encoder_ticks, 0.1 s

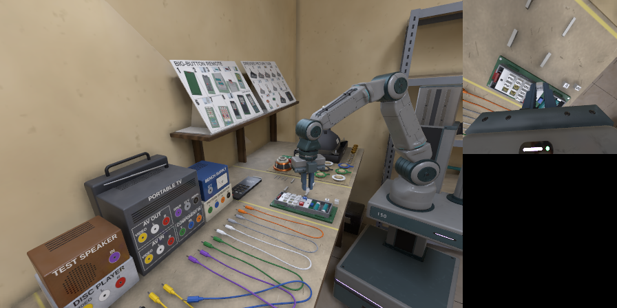R joints 47 21 21 95 -8 66 -75, 489 -251 67, 0 0 -100, -78 63 0, 14. Torso joints 265. Base. Camera 1153 122 479, -60 -73 -33, -75 66 -9
2582,2284,2292,3126,1956,2802,1198,14,265,0,0,2048

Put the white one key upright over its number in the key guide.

2518,2374,2233,2984,1957,2849,1445,12,265,0,0,2048
